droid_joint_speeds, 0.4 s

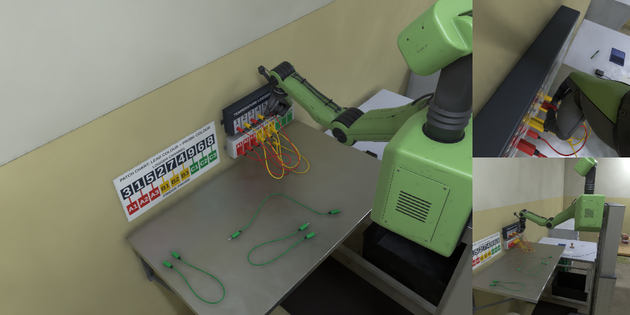R joints 49 16 60 -94 92, 683 -331 175, 33 39 -86, -4 -90 -43, 0, tips 18 36 106, 18 58 108, 6 45 62, -10 43 56. Torso joints 858. Base. Camera -61 646 1030, 53 -55 -65, -77 -64 -8

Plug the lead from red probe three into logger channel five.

[0.02, 0.00, -0.03, 0.02, 0.01, 1.00, 0.000, 0.000, 0.000, 0.000, 0.000, 0.000, 0.000, 0.000, 0.000, 0.000, 0.000, 0.000, 0.000, 0.000, 0.000, 0.000]
